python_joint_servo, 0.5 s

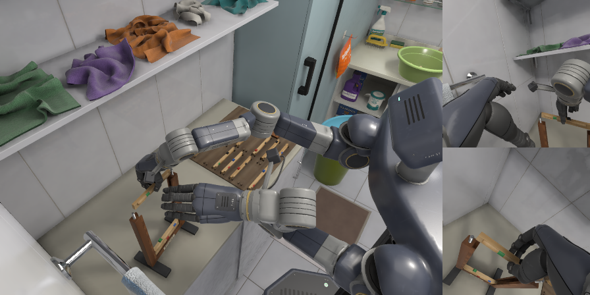R joints -1 103 -83 43 62 -84 62, 682 -8 1152, 2 5 -100, 96 -30 0, 10, tips 16 32 124, 24 57 125, 7 57 125, -10 42 56, -22 41 51. L joints -38 77 24 117 -33 -104 2, 511 125 1321, 62 -34 -71, -78 -34 -52, 96, tips 15 12 123, 21 -106 124, 4 -106 125, -13 -107 122, -28 -104 102. Torso joints 604. Base. Camera 379 486 1852, 13 -70 -70, -98 -18 0
right.servo_j([-0.026, 1.792, -1.443, 0.758, 1.079, -1.466, 1.081])
right.gripper.move(0.010)
right.move_thumb(0.016, 0.032, 0.124)
right.move_index(0.024, 0.057, 0.125)
right.move_middle(0.007, 0.057, 0.125)
right.move_ring(-0.010, 0.042, 0.056)
right.move_little(-0.022, 0.041, 0.051)
left.servo_j([-0.666, 1.346, 0.419, 2.045, -0.577, -1.813, 0.035])
left.gripper.move(0.096)
left.move_thumb(0.015, 0.012, 0.123)
left.move_index(0.021, -0.106, 0.124)
left.move_middle(0.004, -0.106, 0.125)
left.move_ring(-0.013, -0.107, 0.122)
left.move_little(-0.028, -0.104, 0.102)
torso.move(0.604)
base.move(0.000, 0.000, 0.000)

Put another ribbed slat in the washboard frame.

right.servo_j([-0.005, 1.748, -1.455, 0.809, 1.046, -1.445, 1.120])
right.gripper.move(0.000)
right.move_thumb(0.016, 0.041, 0.121)
right.move_index(0.023, 0.052, 0.123)
right.move_middle(0.006, 0.051, 0.123)
right.move_little(-0.021, 0.041, 0.051)
